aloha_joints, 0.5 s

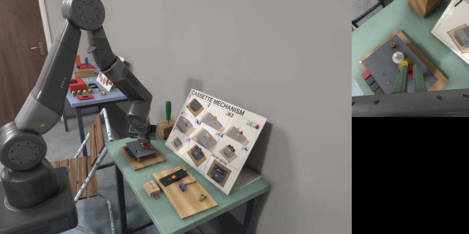R joints -9 39 102 58 28 84, 504 123 75, 30 44 -84, 83 -56 0, 10. Torso joints 483. Camera 165 -759 607, 44 80 -40, 88 -47 2
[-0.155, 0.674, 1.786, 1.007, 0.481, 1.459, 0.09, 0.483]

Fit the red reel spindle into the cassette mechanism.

[-0.155, 0.677, 1.786, 1.005, 0.479, 1.461, 0.25, 0.483]
